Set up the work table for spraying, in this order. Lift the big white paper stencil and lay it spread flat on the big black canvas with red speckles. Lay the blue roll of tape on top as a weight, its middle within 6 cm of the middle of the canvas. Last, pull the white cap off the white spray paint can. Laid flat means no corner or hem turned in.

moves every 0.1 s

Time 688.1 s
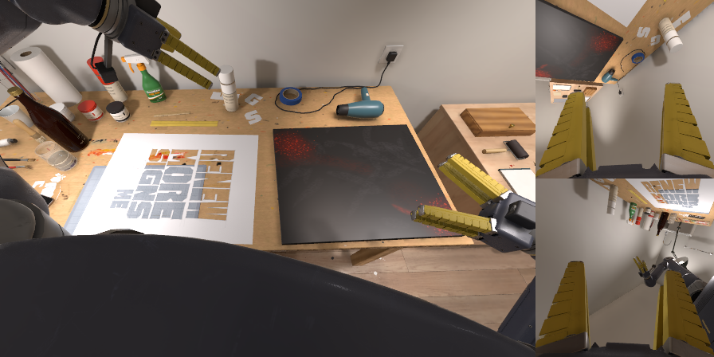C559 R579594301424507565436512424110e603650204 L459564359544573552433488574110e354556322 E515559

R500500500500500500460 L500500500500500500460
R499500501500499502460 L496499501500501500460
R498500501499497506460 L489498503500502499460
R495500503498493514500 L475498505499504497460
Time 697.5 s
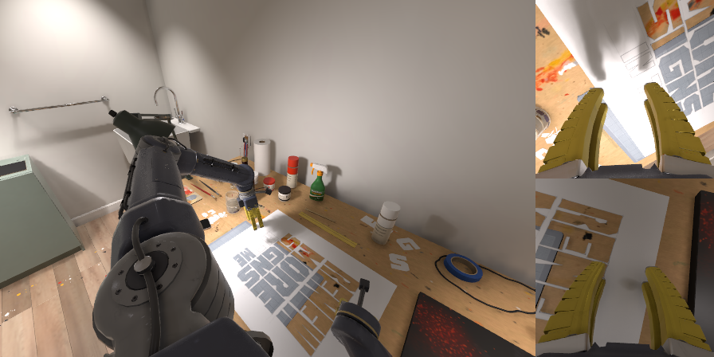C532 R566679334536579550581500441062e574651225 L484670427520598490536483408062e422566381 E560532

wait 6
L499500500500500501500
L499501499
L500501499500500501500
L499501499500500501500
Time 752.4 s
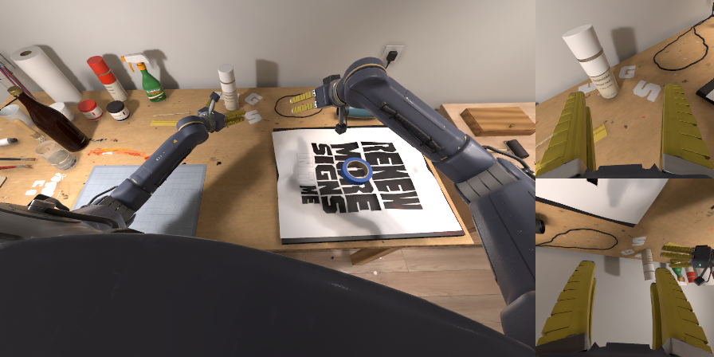C559 R528618390465572560409489460089e615599301 L455651425536532587591508459110e389638299 E515559

R473497506508484489500e483498513 L464512541497493486500
R483498503505490494500 L476512540
R492499502502495498500 L489510531500499500500
L498507520
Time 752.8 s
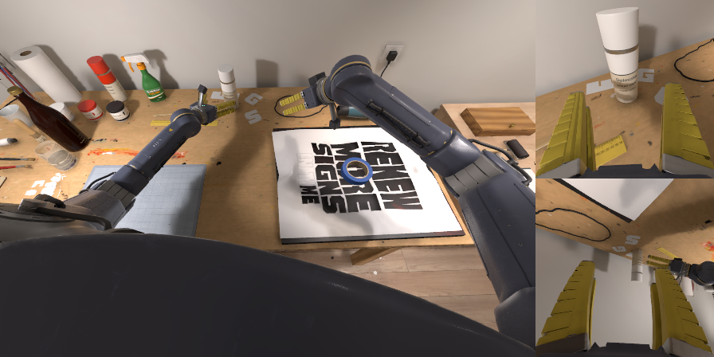C559 R522617392463571560415500448089e610598305 L445655440535531588593499463110e389632308 E515559

R500500500500500500500 L503504509
hold
hold
hold
hold
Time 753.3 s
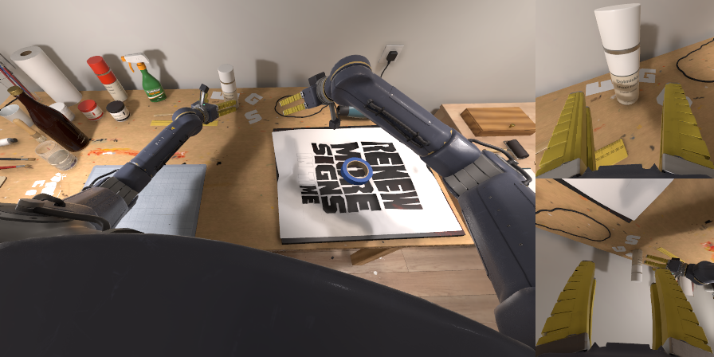C559 R522617391463571560415500448089e610598305 L446656442535531588593499463110e391632310 E515559

hold
L501500500
hold
L501500500
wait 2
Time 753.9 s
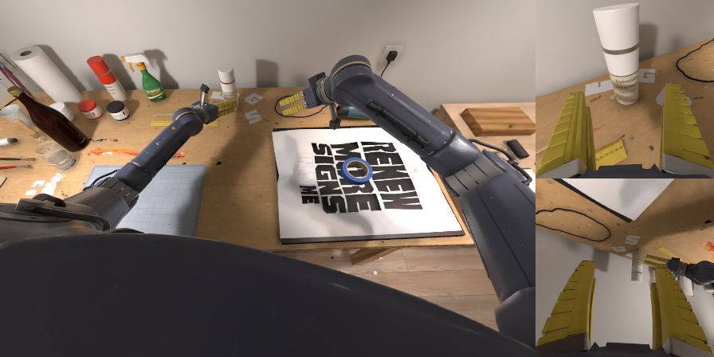C559 R522617391463571560415500448089e610598305 L446656442535531588593500463110e391632310 E515559

L501501503
L503501507
L506502513
L508503519
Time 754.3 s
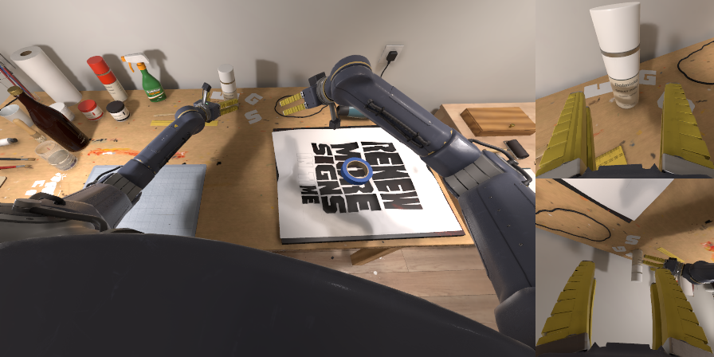C559 R522617391463571560415500448089e610598305 L448656444535531588593500463110e393631313 E515559

L511504527
L512504530
L511504528
L509503523500500500460
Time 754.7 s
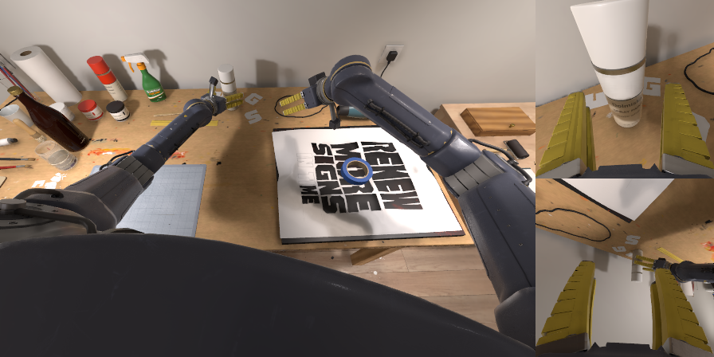C559 R522617391464571560415500448089e610598305 L453658457535531588593500463110e401626324 E515559

L506502517500500500460
L503500510500500501460
L502500504
L501500501500500500460
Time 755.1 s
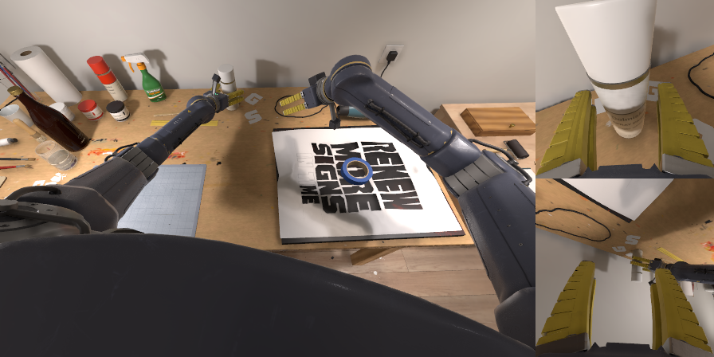C559 R522617391463571560415500448089e610598305 L454658461535531588593500463090e404623329 E515559

L500501500500500500460
L500500500500500500466
hold
hold
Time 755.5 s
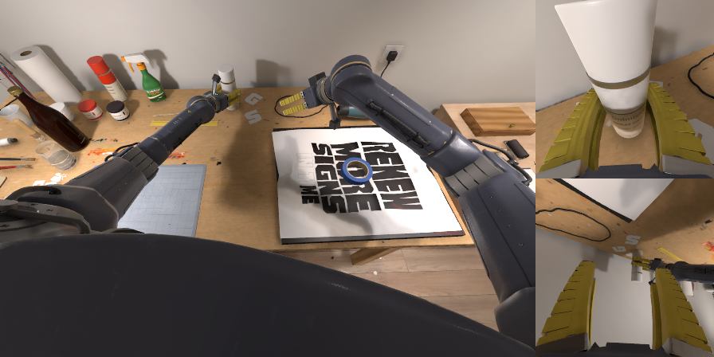C559 R522617391463571560415500448089e610598305 L454658461535531588593500463063e404623329 E515559

hold
R494499503501501500500 L501496499500499500500
R486497507501501501500 L503492496500497500500
R472496514502502502500 L507487488500495499500
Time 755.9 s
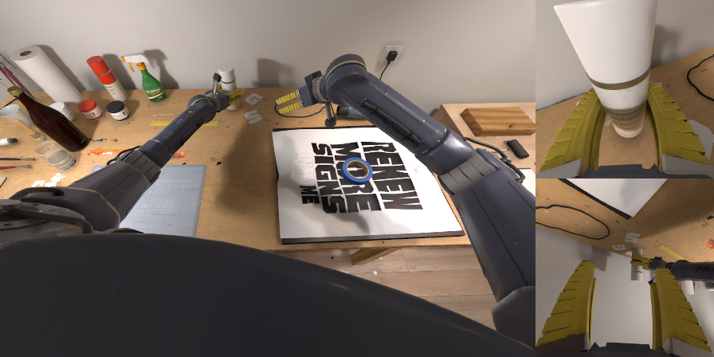C559 R518616394463570561414500449089e607598307 L455656460533531589594500465063e405625328 E515559

R460495521504503502500 L509487479500493500500
R447497527505504502500 L513490468501490500500
R441499530505505502500e439507521 L514495462501488500500
R437502531506505503500e433508518 L513500463501488500500
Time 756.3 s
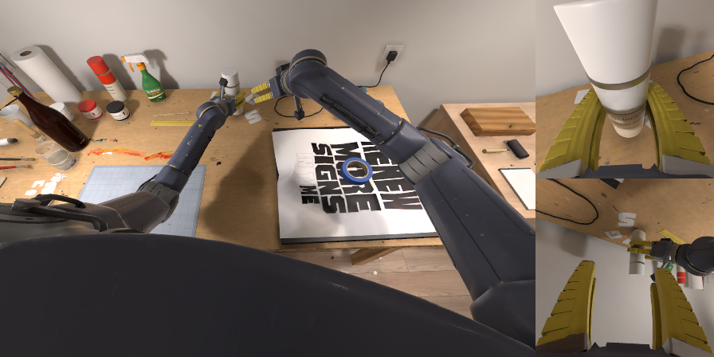C559 R496616405465565567411499454089e588599315 L460653446521532593598500478063e416641313 E515559

R438505531506505503500e434505514 L510502470501489500500e539528466
R444507528506505502500e439502510 L509503479501492500500e529518476
R453508523505504502500e447501506 L506502487501495500500e519511485
R466507516504503501500 L503500494e510505493
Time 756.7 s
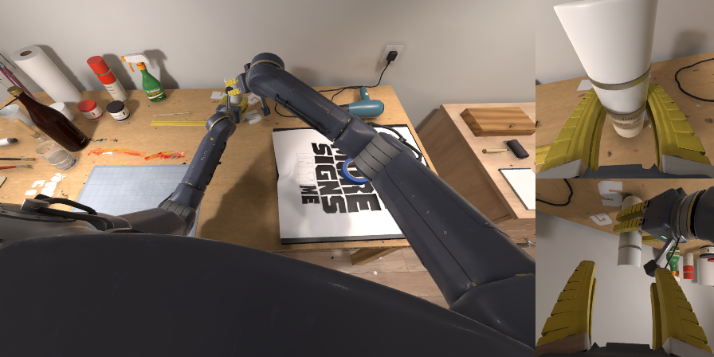C559 R475618416467560573409499459089e563600320 L463655438512531594599500488063e429650302 E515559

R479505511503502501500
R491502505
hold
hold
hold
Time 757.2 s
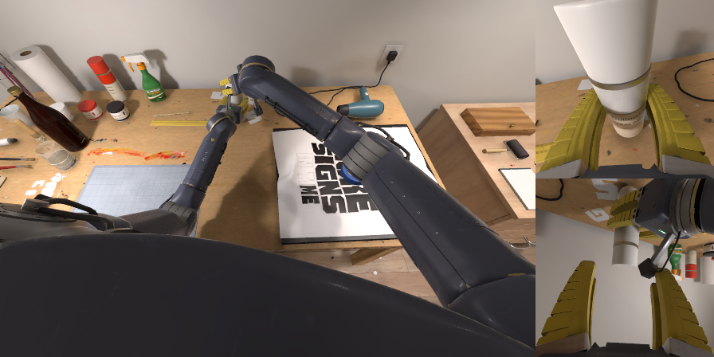C559 R471619418468558575408500460089e556599320 L463655438512531594599500488063e429650301 E515559

hold
hold
R499500500
hold
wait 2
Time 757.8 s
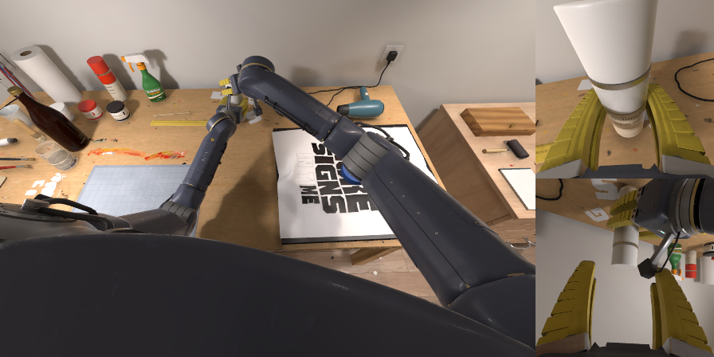C559 R471619418468558575408500460089e556599320 L463655438512531594599500488063e429650301 E515559

R499502503
R497505507
R494510513
R492514519
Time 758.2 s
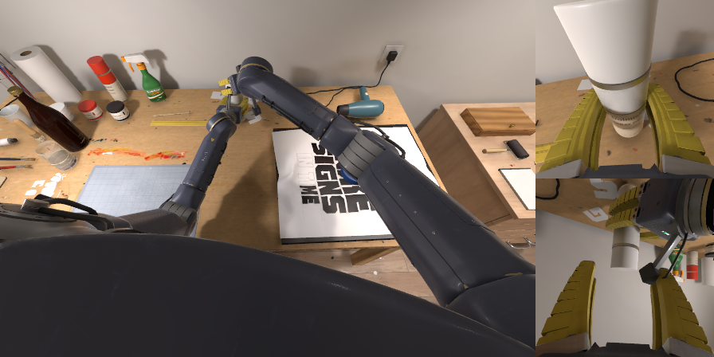C559 R470622421467558575408500460089e554598321 L463655438512531594599500488063e429650301 E515559

R489518525
R488519529 L499499500
R488517528
R490513524
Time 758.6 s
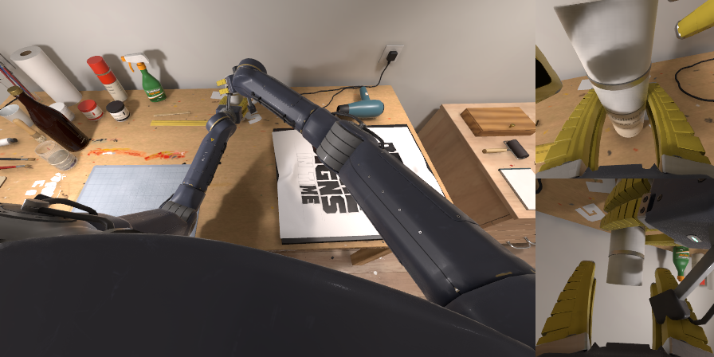C559 R464630434467558575408500460089e540592322 L463655438511531594599500488063e429650301 E515559

R494506514e477484502
Re494488503
Re504489505
Re504489505
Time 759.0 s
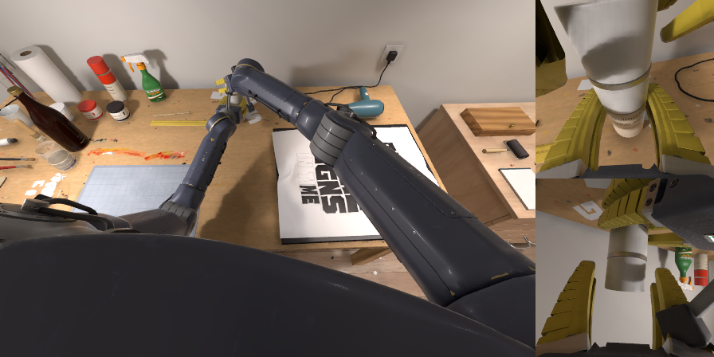C559 R463631436468558575408500460089e535587324 L463655438512531594599500488063e429650301 E515559

Re503488505
R500501501500500500461
R499502505e490492501
R497503505
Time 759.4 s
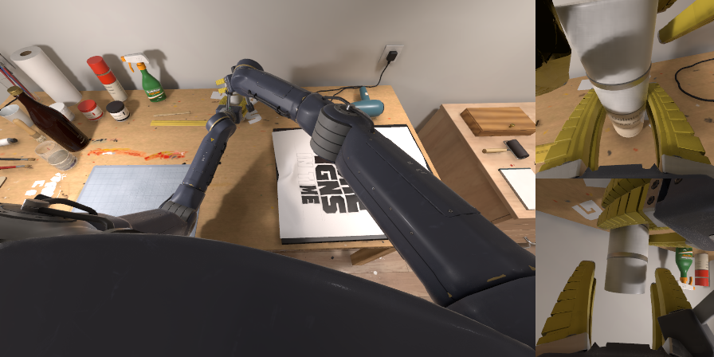C559 R463632437467558575408500460089e534583325 L463655438512531594599500488063e429650301 E515559

R498501504
hold
hold
hold
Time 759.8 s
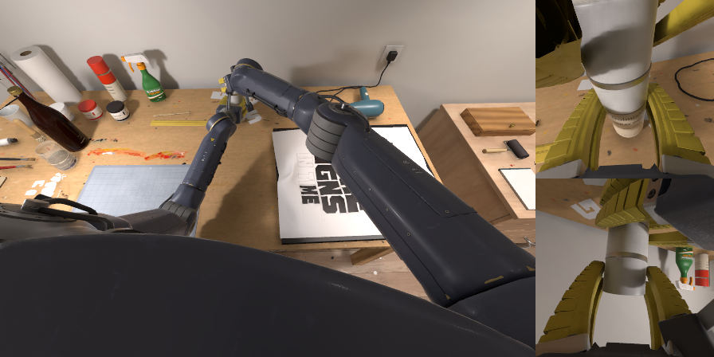C559 R462632438467558575408500460063e531582324 L463655438512531594599500488063e429650301 E515559

hold
hold
R501498500
R501496501 L500499499
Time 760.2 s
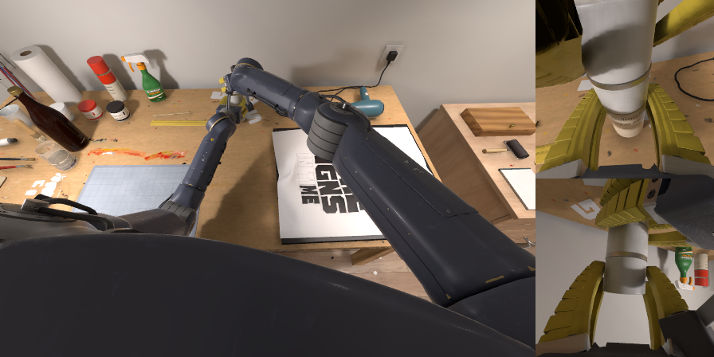C559 R462632437467558575408499460061e532582325 L463655438512531594599500487063e429650301 E515559

R501492501
R500486501
R500476501
R500469499
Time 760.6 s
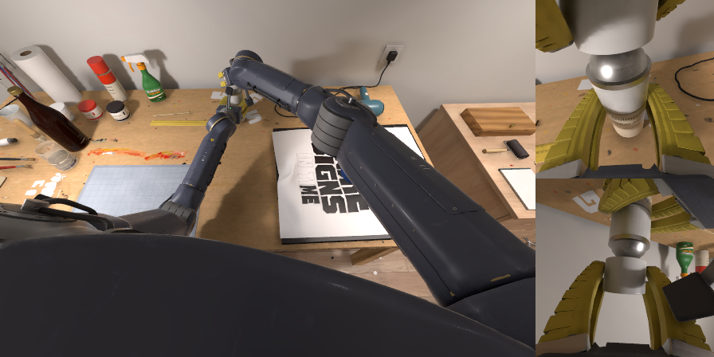C559 R463624438468558575408500460061e534580326 L463655438512531594599500488063e429650301 E515559

R502474492 L499499501
R505481484 L499498503500501500500
R508490475 L498498507500502500500
R510496468 L496498511500503500500
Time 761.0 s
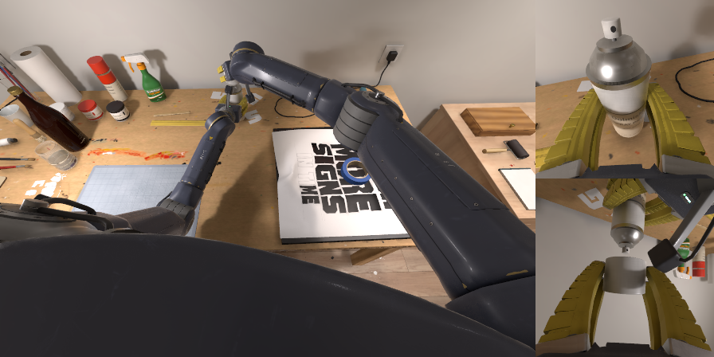C559 R465617430468557575408500461061e546578328 L463654440513531594599500486063e428649303 E515559

R510500465 L494498514500505500500
R510501465 L492498517500506500500
R509501465 L491497521500507500500
R510501465 L490498524500507500500
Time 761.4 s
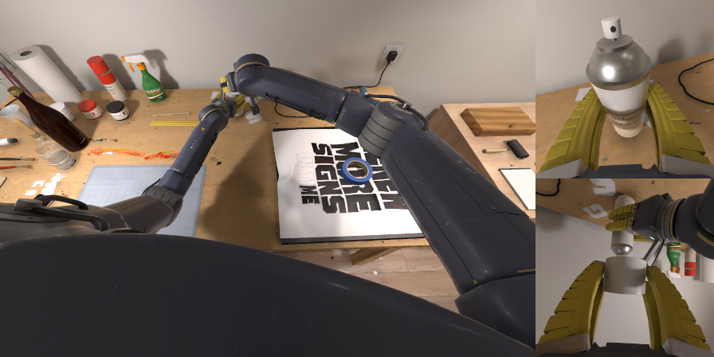C559 R469617416468557575408500460061e561583327 L460654448521530593598500478063e419643311 E515559

R509504468 L489498525500508500500
R508508471 L489500524499508500500
R506520477 L490502521499507500500
R505532484 L492504518500506500500
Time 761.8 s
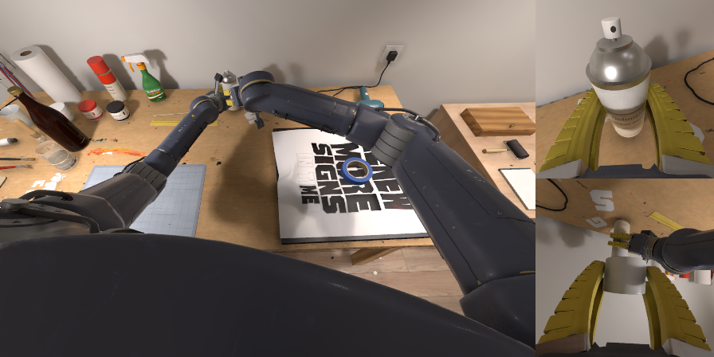C559 R473622405468558575408500460061e569589324 L456655458530531590595500468063e408631322 E515559

R502544492 L494506514500505500500
R500551497500499500500 L495507509499504500500
R500555498 L496506504
R501555498 L498504501500501500500
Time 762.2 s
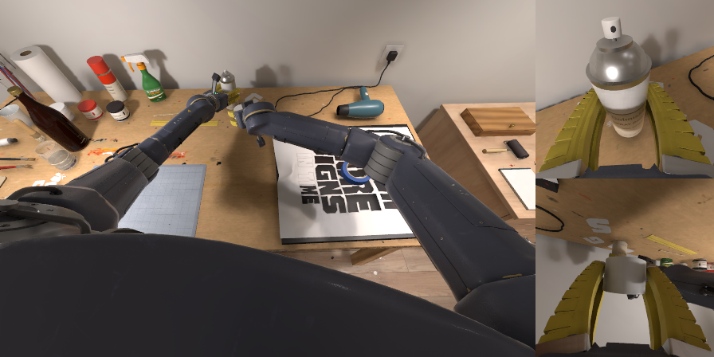C559 R473643403467558575408500460061e569600319 L454658461534531589593500464063e404623329 E515559

R500555499500499500500 L500502500500501500500
R500555499
R500549499
R500541499
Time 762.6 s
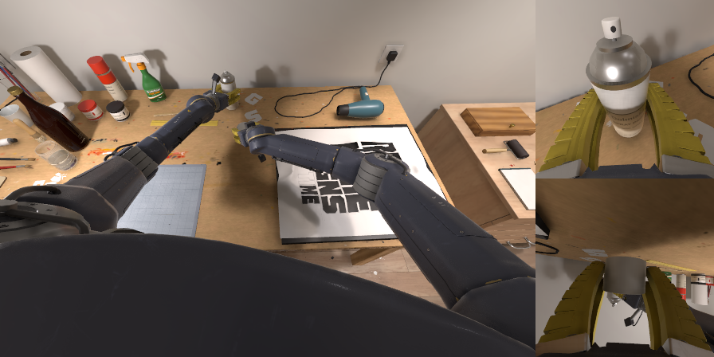C559 R473664403466558574409500459061e564610314 L454658461535531588593500463063e404622330 E515559

R500531499
R500522499
R500513499
R500508500500500500528 L500500500500500500530
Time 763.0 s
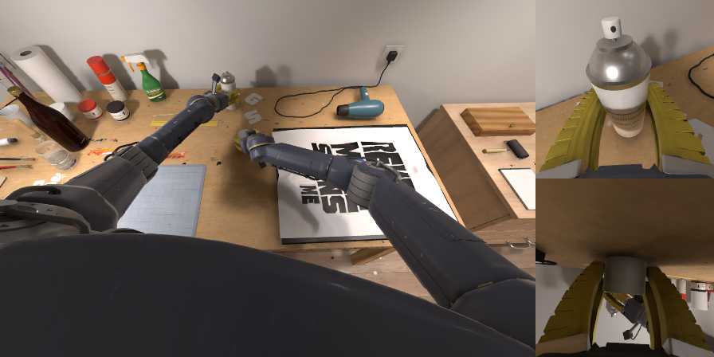C559 R473673403467558575409500459061e561614312 L454658461535531588593500463063e404622329 E515559

hold
hold
hold
hold
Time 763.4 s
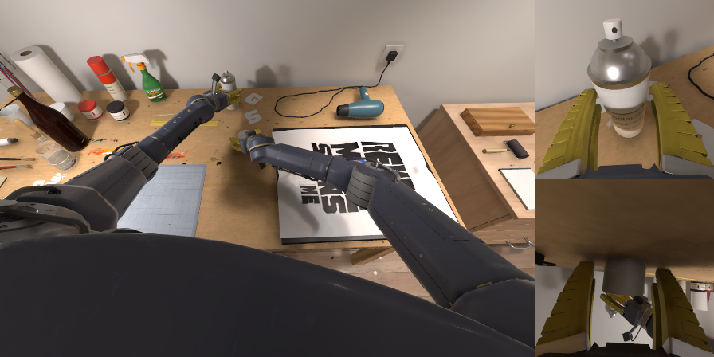C559 R473673403466558574409500459090e561615311 L454658461535531588593500463089e404622330 E515559

hold
hold
hold
hold
R502495497 L498498494
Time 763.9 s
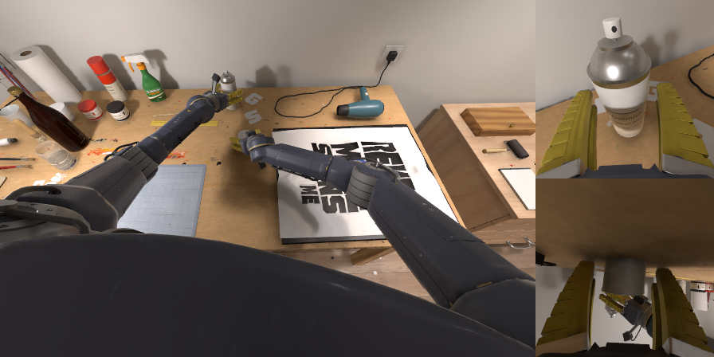C559 R473673403466558574409500459091e561615311 L454658461535531588593500463094e404622330 E515559

R504488493 L495496486
R506476487 L490492473
R508468482 L485489463
R510462478 L482486457
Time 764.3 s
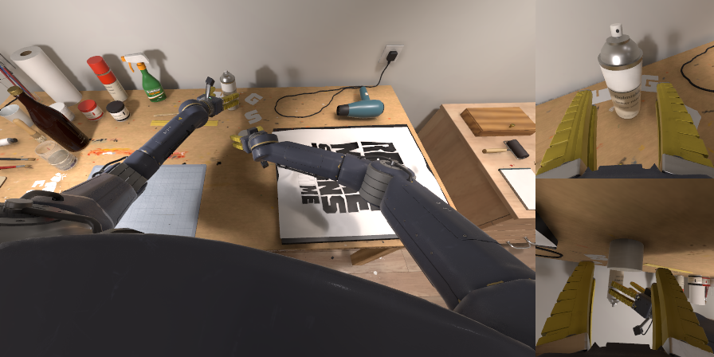C559 R476663397466558575409500459091e568613312 L449654449535532588593500463094e396628319 E515559

R510464479 L484487458
R507472484 L488490468
R504483490 L492494480
R502492496 L497497492
